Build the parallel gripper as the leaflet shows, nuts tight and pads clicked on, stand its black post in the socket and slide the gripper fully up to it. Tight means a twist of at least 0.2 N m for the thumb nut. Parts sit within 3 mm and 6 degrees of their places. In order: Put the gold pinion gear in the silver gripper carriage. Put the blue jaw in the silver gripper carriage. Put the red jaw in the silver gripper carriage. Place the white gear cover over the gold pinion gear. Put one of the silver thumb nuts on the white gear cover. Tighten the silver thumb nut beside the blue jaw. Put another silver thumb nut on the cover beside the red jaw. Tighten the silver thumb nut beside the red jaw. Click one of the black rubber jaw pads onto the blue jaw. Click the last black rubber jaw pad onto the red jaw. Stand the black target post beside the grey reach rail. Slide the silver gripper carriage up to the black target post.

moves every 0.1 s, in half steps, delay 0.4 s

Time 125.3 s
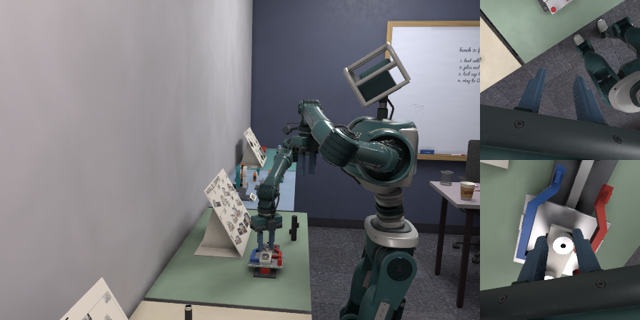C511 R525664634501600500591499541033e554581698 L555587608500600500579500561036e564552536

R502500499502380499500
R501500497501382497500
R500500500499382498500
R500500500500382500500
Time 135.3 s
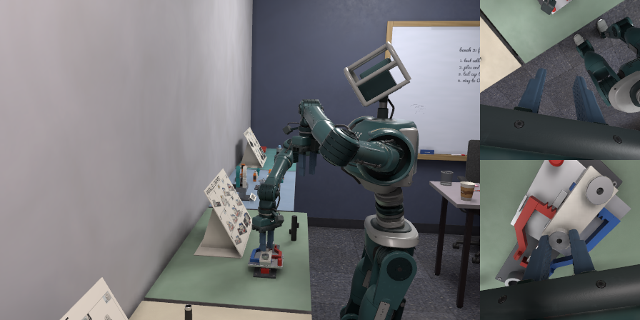C511 R526664634501600501418501443025e555582698 L555587608500600500579500561036e564552536

R492500497500616504500e499492498
R490500498500616504500
R488500499500616504500
R488500499500616504500
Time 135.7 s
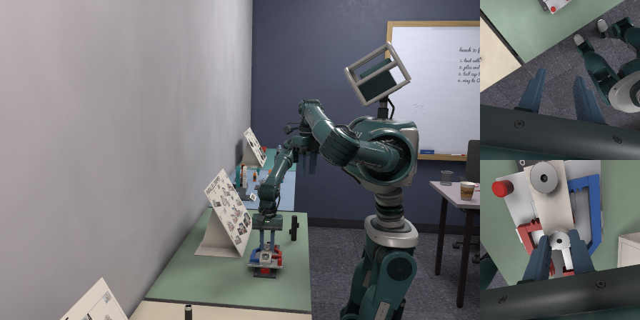C511 R526664634502600501406502533025e555582698 L555587608499600500579500561036e564552536

R487500500501616506500
R487500502501616506500
R486500503503616505500
R487500504502614504500
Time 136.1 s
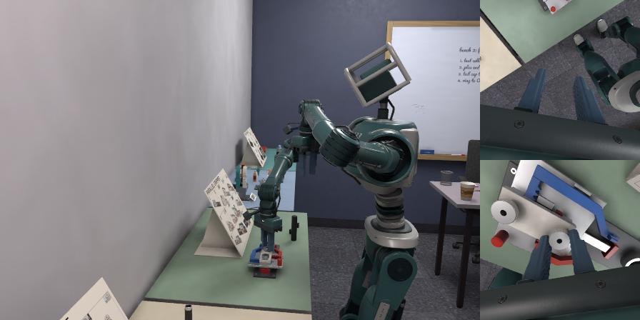C511 R527664634502600500451501587025e554581698 L555587608499600500579500561036e564552536

R487500504502614504500
R489500505502612504500
R491498504502588504500
R491498504502560504500
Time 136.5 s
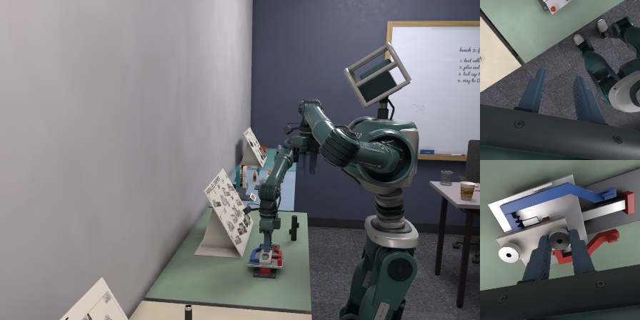C511 R526664633502600500541499591025e554581697 L555587608500600500579500561036e564552536

R491498504502534504500
R491498504501520502500
R491498504501510502500
hold
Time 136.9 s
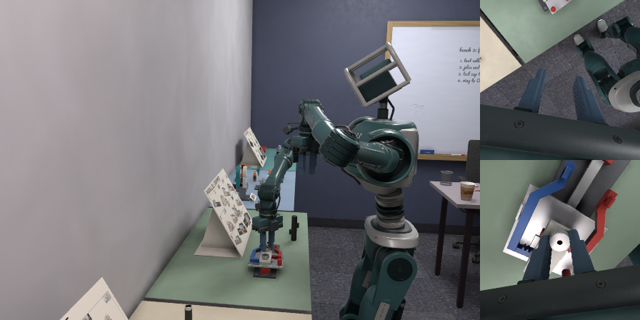C511 R526664633501600500587499549024e554581698 L555587608500600500579500561036e564552536

hold
R492498506501510502500
R492498506501520502500
R492498506501524502500
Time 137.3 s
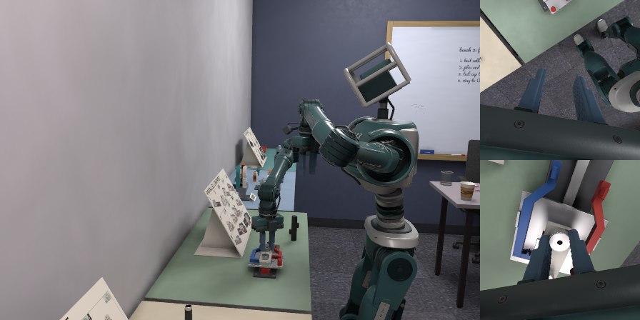C511 R526665633501600500591499541024e554581698 L555587608500600500579500561036e564552536

R492498506502522504500
R492498506502514504500
hold
hold
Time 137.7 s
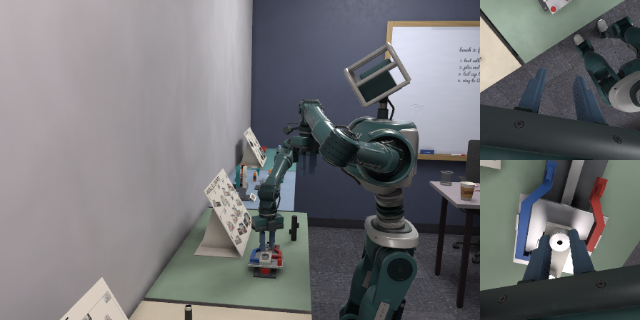C511 R526665633501600500595499532024e554581698 L555587608500600500579500561036e564552536

R492498506501510502500
R492498506501520502500
R492498506501524502500
R492498506501522502500
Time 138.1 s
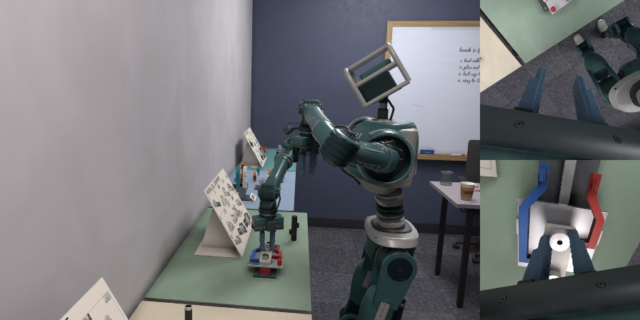C511 R526664633501600500597499524024e554581698 L555587608500600500579500561036e564552536

R492498506501514502500
hold
hold
R492498506501500502510
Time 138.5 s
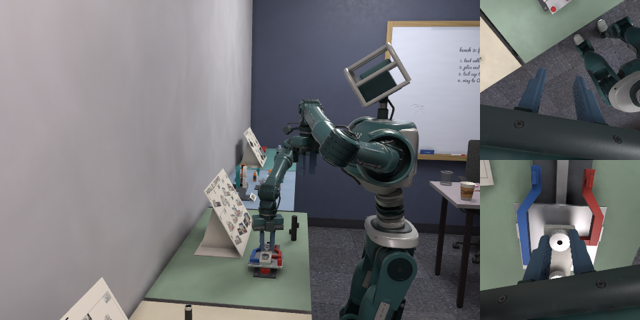C511 R526665633501600500599499511024e554581698 L555587608500600500579500561036e564552536

R492498506501500502509
R495500503501500502500
hold
R499500498500492500500
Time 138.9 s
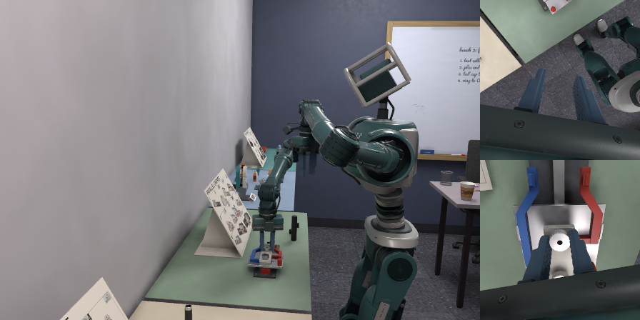C511 R526665633501600500600499507024e554581698 L555587608500600500579500561036e564552536

R500500500500452500500
R500500500500410500500
R500500500502388499500
R500500500502384499500
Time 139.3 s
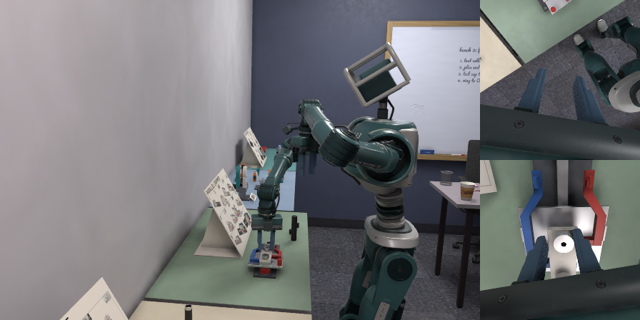C511 R525664634500600500600500507033e554581698 L555587608500600500579500561036e564552536

R502500499500382500500e499494498
R500500500499382498500
R500498500502382499500
R500500500502384499500
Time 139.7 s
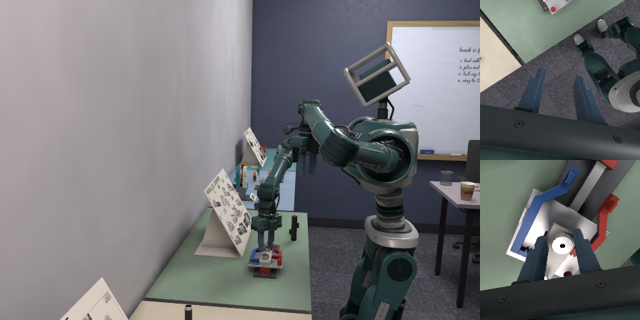C511 R525664634500600501569499573033e554582698 L555587608500600500579500561036e564552536

R500500500500382500500
R500500500499392498467
R500500500499430498500
hold
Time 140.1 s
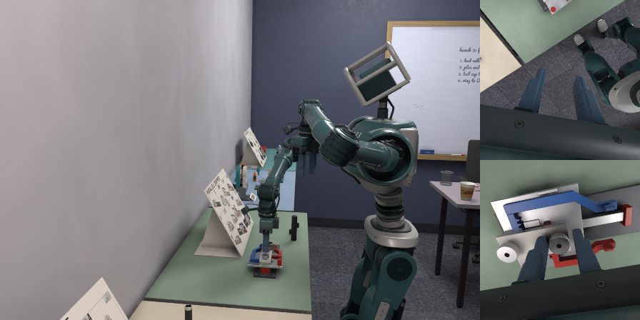C511 R525664634500600501500499600033e554581698 L555587608500600500579500561036e564552536

hold
R497500504503508501500
R498500505503544501500
R498500505501582502500
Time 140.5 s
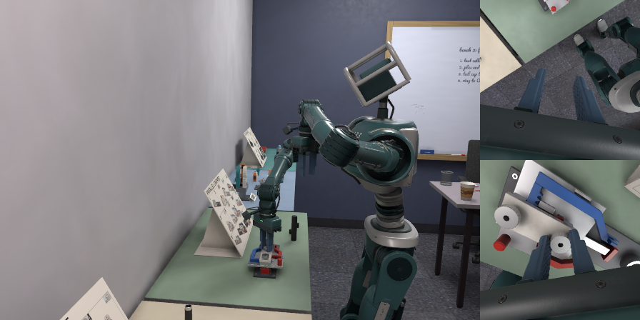C511 R525664633501600500441501581025e555581698 L555587608500600500579500561036e564552536

R497500504501600502500
R497500504501604502500
R499500503501606502500
R498500501501604502500
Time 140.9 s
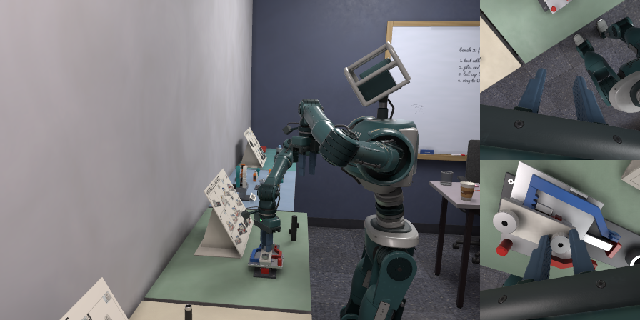C511 R525664633501600500458500591024e555581698 L555587608500600500579500561036e564552536

R498500501501604502500
R497500499501606502500
R496500497499604503500
R496500497499598503500e499492498
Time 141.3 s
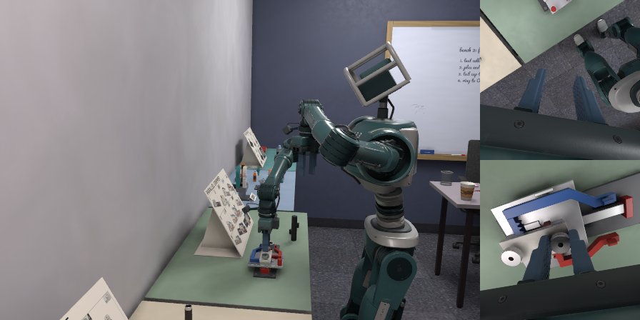C511 R525664634501600500540499592024e555581698 L555587608500600500579500561036e564552536

R496500495499578503500
R494500496499556503500
R494500496499536503500
R494500496499522503500
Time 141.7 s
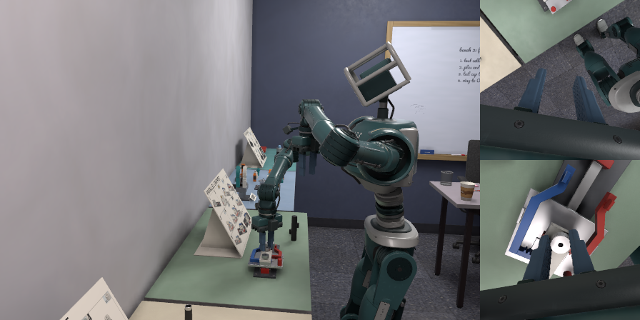C511 R526664634501600501588499548024e555581698 L555587608500600500579500561036e564552536

R492500497499512503500
hold
hold
R492500497499512503500
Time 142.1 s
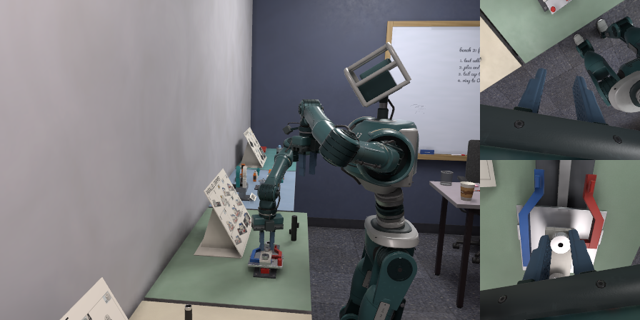C511 R526664634501600501599499513024e554581698 L555587608500600500579500561036e564552536

R492500497499522503500
R492500497499526503500
R493500499499526503500
hold
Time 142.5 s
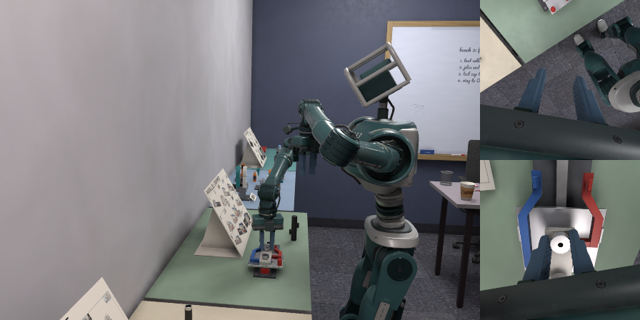C511 R526664634501600501599499511024e554581697 L555587608500600500579500561036e564552536

R491500500498508501500
hold
hold
R491500500499508503500
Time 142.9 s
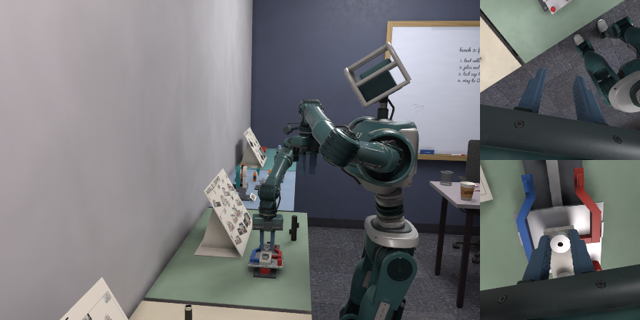C511 R526664634501600501600499495025e554580697 L555587608500600500579500561036e564552536

R491500500499514503500
R491500500501516502500
R491500500501514502500
R491500500499510503500
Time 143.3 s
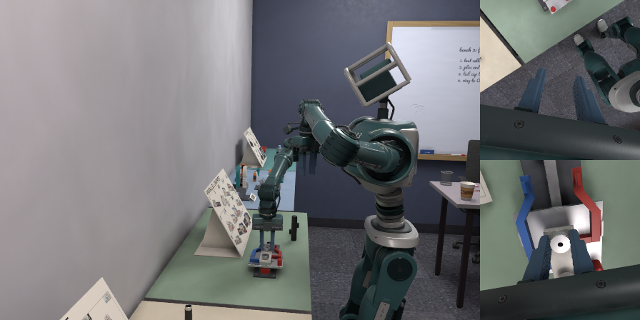C511 R526664634501600500600499492025e554581698 L555587608500600500579500561036e564552536

hold
hold
R491500500501502502510
R491500500501502502508
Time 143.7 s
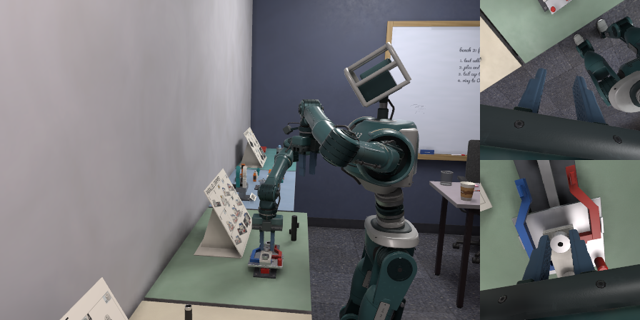C511 R526664634501600501599499484025e554581697 L555587608500600500579500561036e564552536

hold
hold
R498500501499492503500
R498500501498452501500
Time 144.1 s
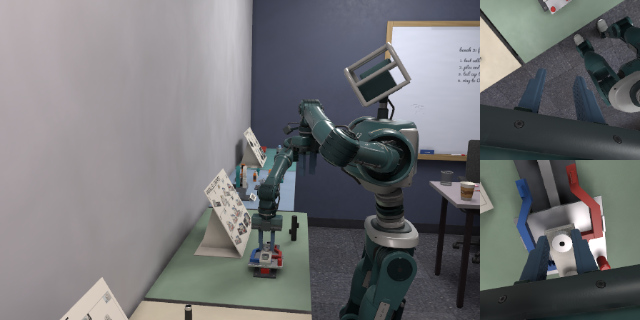C511 R525664634501600501598499483033e554581697 L555587608500600500579500561036e564552536

R498500501500408500500
R498500501502384499500
R500500500502380499500
R502500499502382499500
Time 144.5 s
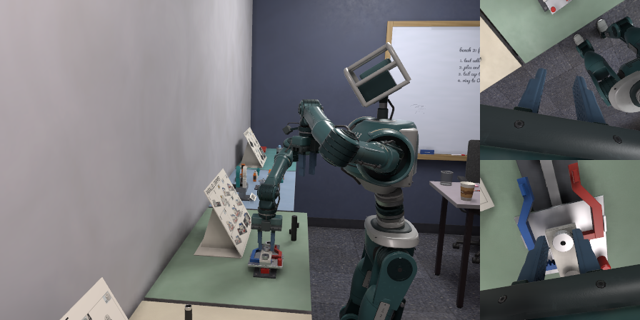C511 R525664634500600500600500496033e554580698 L555587608500600500579500561036e564552536

R502500499500382500500
R502500499499382498500
R500500500501380497500
R500500500502382499500
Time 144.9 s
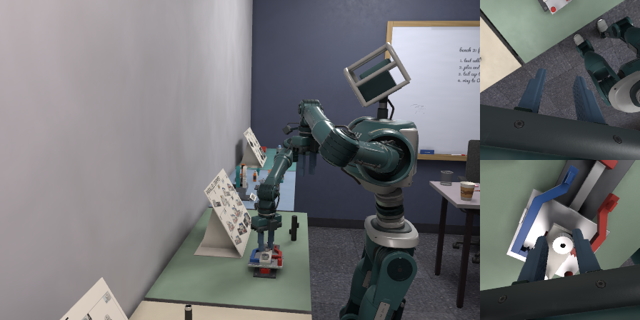C511 R525664634500600501569499572033e554581698 L555587608500600500579500561036e564552536

R500500500500382500500
R500500500500382500500
R500500500500390500467
R500500500502428499500
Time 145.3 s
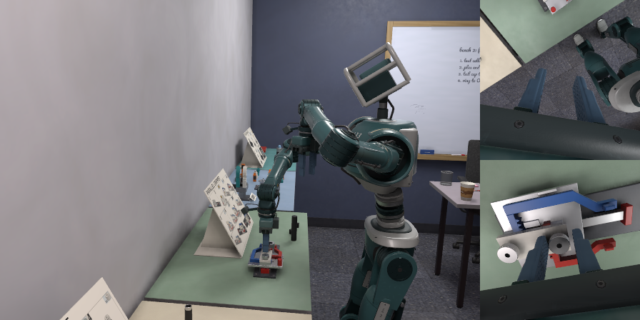C511 R525664634501600501501499600033e554581698 L555587608500600500579500561036e564552536

R497500504502472499500
hold
R496500506500506500500
R496500506501542502500
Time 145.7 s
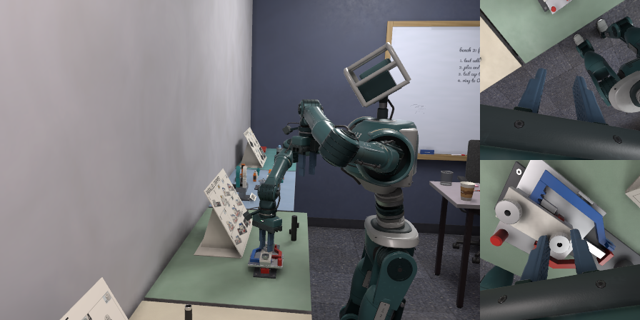C511 R525664633500600500427500569025e555582698 L555587608500600500579500561036e564552536

R496500506501582502500
R495500504501602502500e500492500
R495500504501608502500
R496500502501610502500
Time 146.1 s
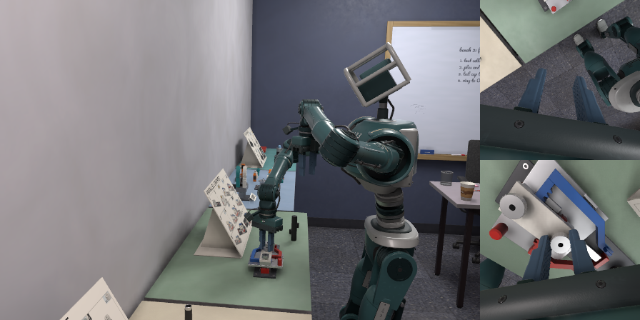C511 R525664633501600500433500574025e555582698 L555587608500600500579500561036e564552536

R498500501501608502500
R500500500500608500500
R500500500498608501500
R501500497498604501500
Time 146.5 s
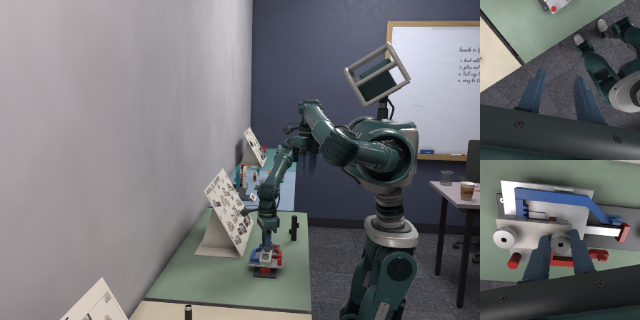C511 R525664634500600500500500600025e554581698 L555587608500600500579500561036e564552536

R500500496498602501500
R499500494498582501500
R497500495498556501500
R496500497498538501500
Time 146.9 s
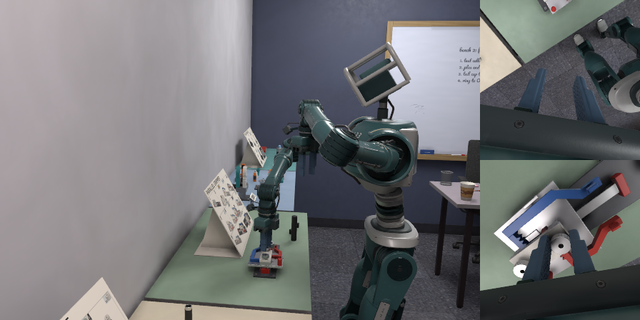C511 R525664635500600501569499573025e554581698 L555587608500600500579500561036e564552536

R496500497498524501500
hold
hold
R496500495501502502500
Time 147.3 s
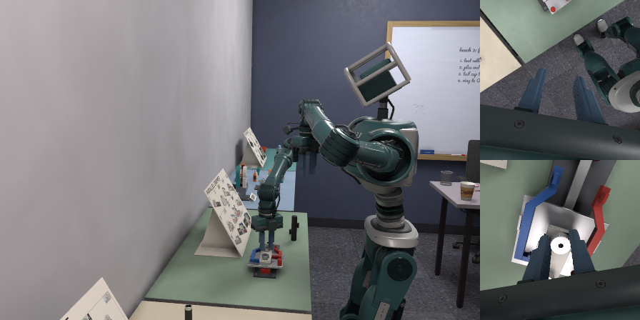C511 R525664634501600501592499538025e554581698 L555587608500600500579500561036e564552536

hold
hold
R494500496498510501500
R494500496498520501500
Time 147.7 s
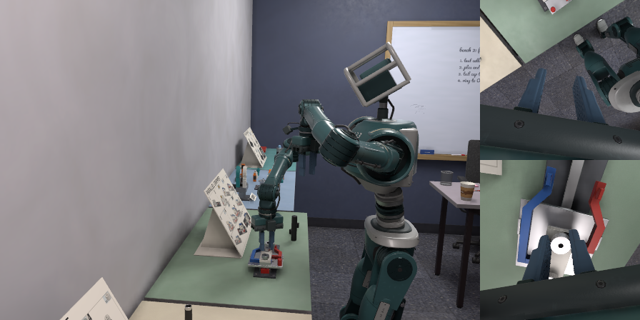C511 R526664634501600501595499532025e554581698 L555587608500600500579500561036e564552536

R494500496498526501500
R495500498499524503500
R495500498499516503500
hold
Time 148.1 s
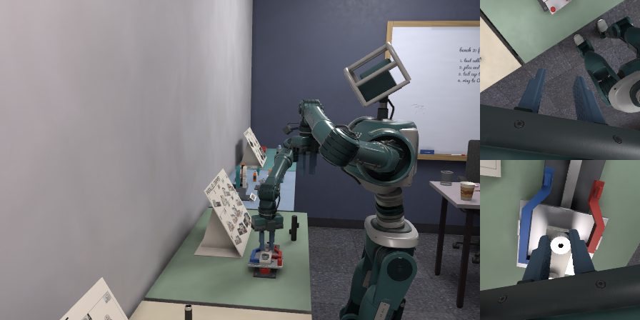C511 R526664634501600501596499527025e554581697 L555587608500600500579500561036e564552536

hold
R493500499498510501500
R493500499498518501500
R493500499499524503500
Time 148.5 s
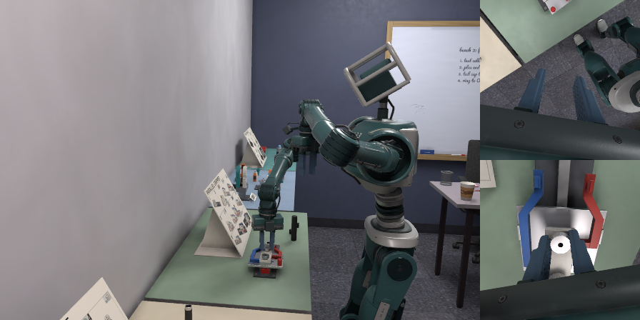C511 R526664634501600501599499514024e554581698 L555587608500600500579500561036e564552536

R493500499499524503500
R493500499499516503500
hold
hold
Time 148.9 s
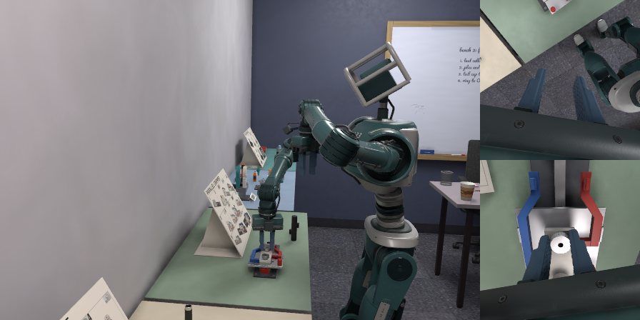C511 R526664634501600501600499504024e554581698 L555587608500600500579500561036e564552536

R493500499499504503510
R493500499499504503509
R496500500500502500500
hold
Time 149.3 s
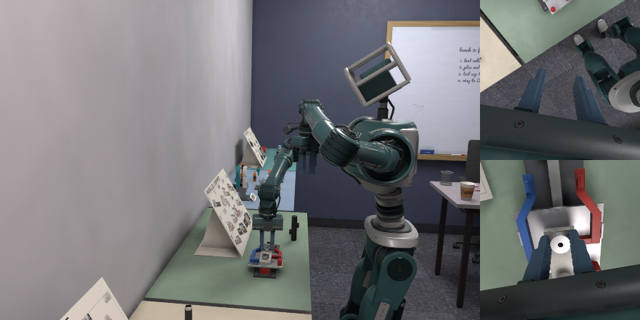C511 R526664634501600501600499498024e554581698 L555587608500600500579500561036e564552536

R499500498500492500500
R499500498500452500500
R500500500500410500500
R500500500500390500500
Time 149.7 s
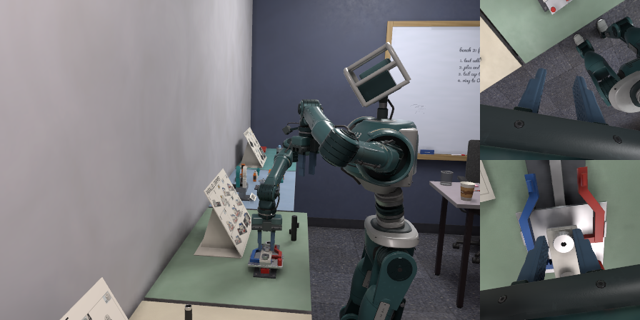C511 R525664634501600500600499496033e554581698 L555587608500600500579500561036e564552536

R500500500500382500500
R500500500502382499500
R500500500502382499500
R500500500502384499500
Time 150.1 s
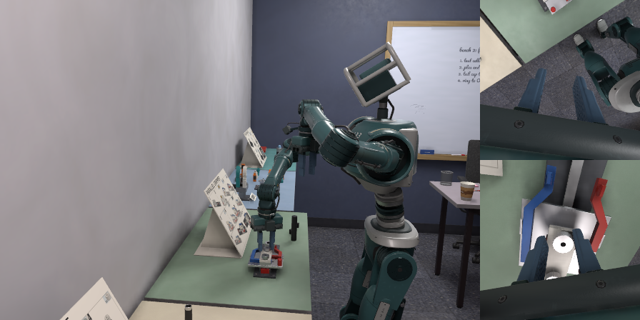C511 R525664634500600500592500538033e554581698 L555587608500600500579500561036e564552536

R500500500499382498500
R500500500499382498500
R500500500500390500467
R500500500500430500500
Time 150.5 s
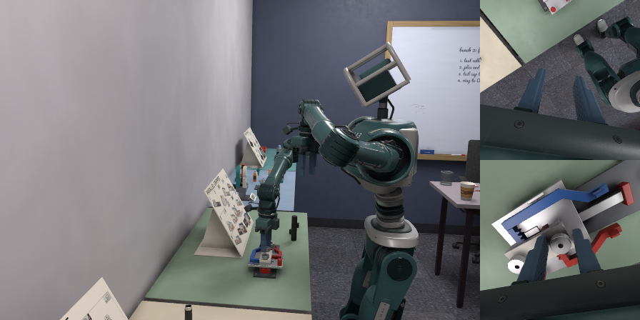C511 R525664634500600501532499595033e555581698 L555587608500600500579500561036e564552536

R501500502502474499500
hold
R498500505500508500500
R498500505501542502500e498492496
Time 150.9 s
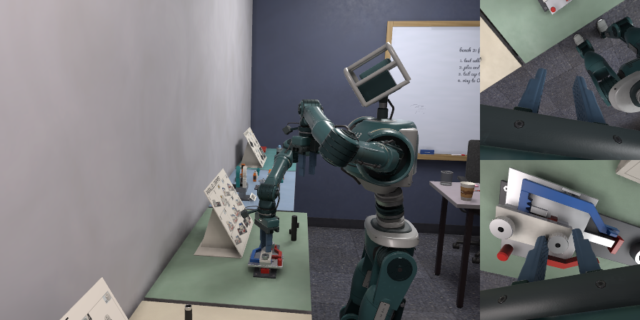C511 R525664633500600500452500588025e555582698 L555587608500600500579500561036e564552536

R498500505501582502500
R497500504501604502500
R497500504500608500500
R497500504500608500500
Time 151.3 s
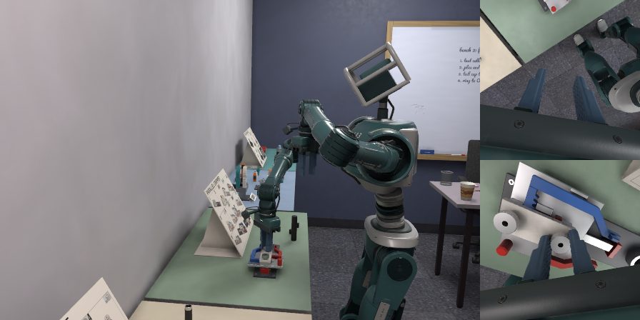C511 R525664633500600500459500591025e555581698 L555587608500600500579500561036e564552536

R498500501500608500500
R500500500501606502500
R501500497501606502500
R500500496498608501500
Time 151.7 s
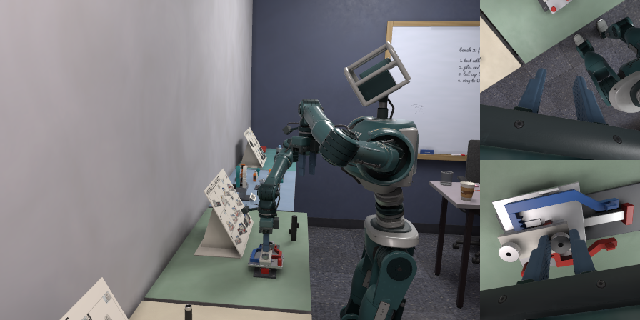C511 R525664634500600500532500595025e554581698 L555587608500600500579500561036e564552536

R499500494498600501500
R497500495498582501500
R496500495499558503500
R493500499499536503500
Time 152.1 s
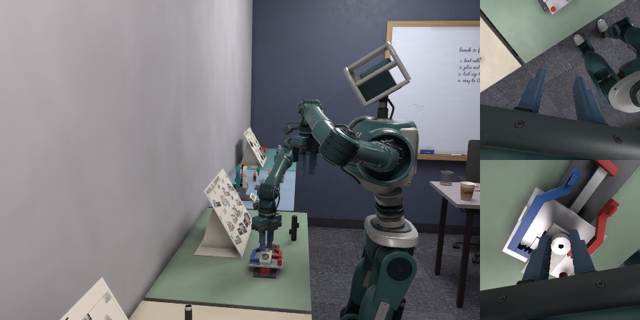C511 R525664635500600501583499555025e554581698 L555587608500600500579500561036e564551536

R493500499499522503500
hold
hold
hold
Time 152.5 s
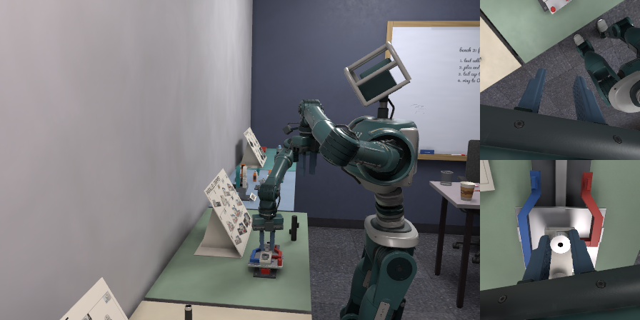C511 R526664634501600501600499507024e555581698 L555587608500600500579500561036e564551536

R493500499499512503500
R493500499499522503500
R491500500499526503500
R491500500499524503500
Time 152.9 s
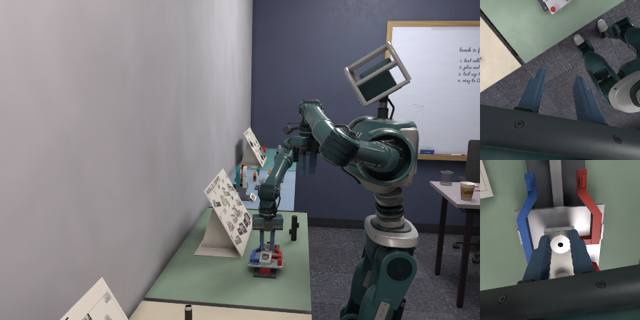C511 R526664634501600501600499501024e555581698 L555587608500600500579500561036e564551536

R491500500499516503500
hold
R491500500501504502500
hold
